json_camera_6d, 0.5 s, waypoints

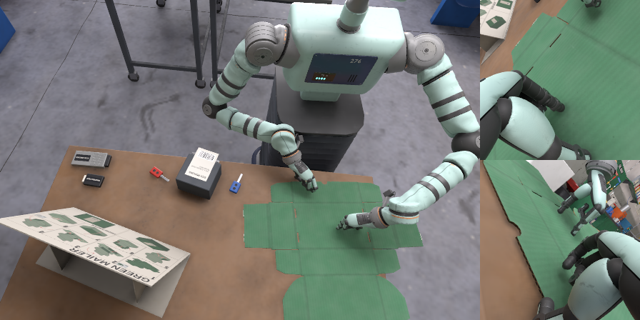R 230 94 1143, 13 69 71, 57 53 -62, 26, tips 15 12 91, 13 66 91, 5 36 62. L 354 220 1063, -4 52 85, 100 1 4, 35, tips 12 -6 106, 12 -70 108, 5 -38 53. Base. Camera 1023, 4 -51 -86
{"right": {"position": [0.230, 0.094, 1.143], "rotation": [0.812, -0.483, 0.328, 0.570, 0.534, -0.624], "gripper": 0.026, "thumb": [0.015, 0.012, 0.091], "index": [0.013, 0.066, 0.091], "middle": [0.005, 0.036, 0.062]}, "left": {"position": [0.354, 0.220, 1.063], "rotation": [-0.010, -0.855, 0.518, 0.999, 0.014, 0.043], "gripper": 0.035, "thumb": [0.012, -0.006, 0.106], "index": [0.012, -0.070, 0.108], "middle": [0.005, -0.038, 0.053]}, "base": [0.000, 0.000, 0.000]}

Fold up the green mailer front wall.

{"right": {"position": [0.230, 0.093, 1.137], "rotation": [0.807, -0.487, 0.333, 0.529, 0.347, -0.775], "gripper": 0.023, "thumb": [0.011, 0.015, 0.091], "index": [0.013, 0.066, 0.091], "middle": [0.005, 0.036, 0.062]}, "left": {"position": [0.355, 0.226, 1.073], "rotation": [-0.009, -0.859, 0.512, 0.999, 0.016, 0.044], "gripper": 0.034, "thumb": [0.013, -0.007, 0.106], "index": [0.013, -0.073, 0.107], "middle": [0.005, -0.038, 0.053]}, "base": [0.000, 0.000, 0.000]}
